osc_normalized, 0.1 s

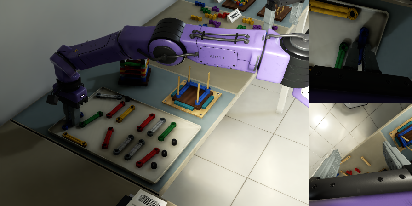R 359 8 1042, 0 0 -100, 0 100 0, 94. L 521 650 798, 0 4 -100, 88 48 2, 15. Base. Camera -454 886 1622, 69 -37 -62, -48 -88 0

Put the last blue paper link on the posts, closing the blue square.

[0.000, 0.000, 0.000, 0.000, 0.000, 0.000, -1.00, 0.000, 0.000, 0.016, 0.000, 0.000, 0.000, 0.80, 0.000, 0.000, 0.000]
